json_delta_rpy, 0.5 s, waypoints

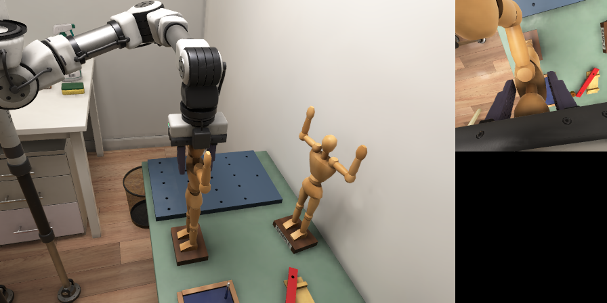R 646 -154 1035, 1 0 -100, 99 15 1, 49. Base. Camera 600 -674 1457, 17 80 -58, 99 -13 11

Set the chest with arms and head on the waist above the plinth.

{"arm": {"position": {"x": 1.1, "y": -0.1, "z": 86.4}, "grip": 0.83}}
